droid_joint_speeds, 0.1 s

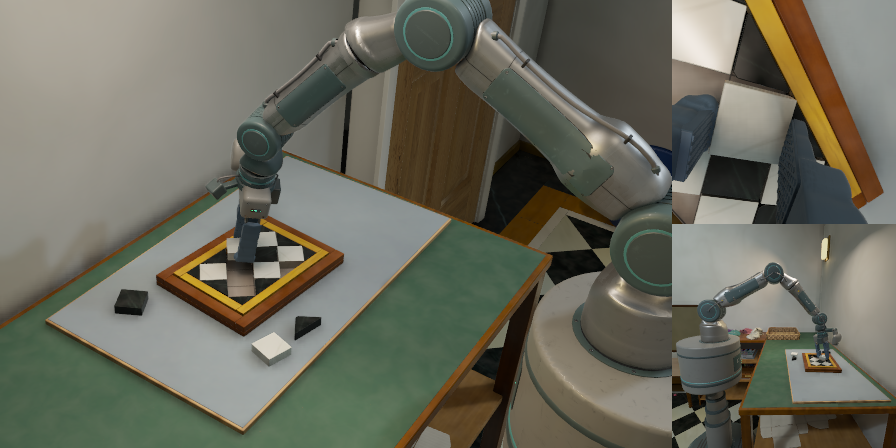R joints -4 54 84 -8 29 148, 722 27 68, 23 -5 -97, 65 -74 19, 45. Torso joints 231. Base. Camera -73 1024 972, 43 -71 -56, -83 -55 6

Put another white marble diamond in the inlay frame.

[0.00, 0.03, -0.05, 0.01, 0.03, -0.01, 0.58, 0.000, 0.000, 0.000, 0.00]
